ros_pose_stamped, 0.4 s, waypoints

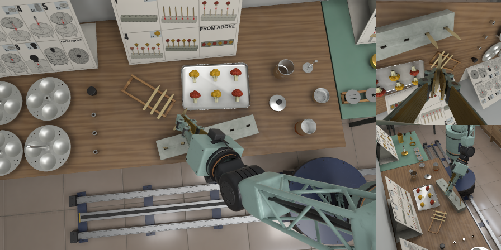R 792 -437 975, 36 -58 -73, 88 -7 48, 9. Base. Camera 789 -314 1807, -1 -13 -99, -99 10 0
pose: {position: {x: 0.7922, y: -0.4369, z: 0.9752}, orientation: {x: 0.729, y: 0.580, z: -0.044, w: 0.362}}
gripper: {position: 0.0090}
base: {forward: 0.0000, left: 0.0000, turn_left: 0.000}

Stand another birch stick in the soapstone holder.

pose: {position: {x: 0.7620, y: -0.3953, z: 0.9678}, orientation: {x: 0.623, y: 0.622, z: -0.233, w: 0.413}}
gripper: {position: 0.0072}
base: {forward: 0.0002, left: 0.0000, turn_left: 0.000}
